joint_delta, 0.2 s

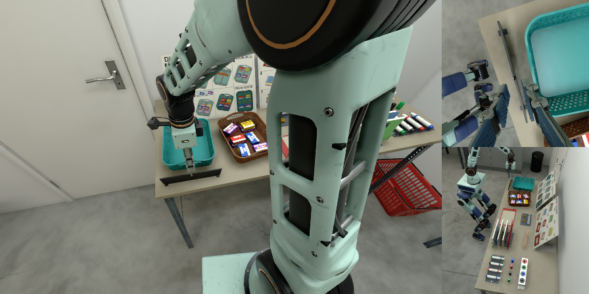R joints -20 14 10 118 -3 48 -65, 384 198 107, 0 1 -100, 99 12 0, 24. Torso joints 331. Base. Camera -2 128 614, 66 -6 -75, -9 -100 0

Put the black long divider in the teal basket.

R468549503499479455554490
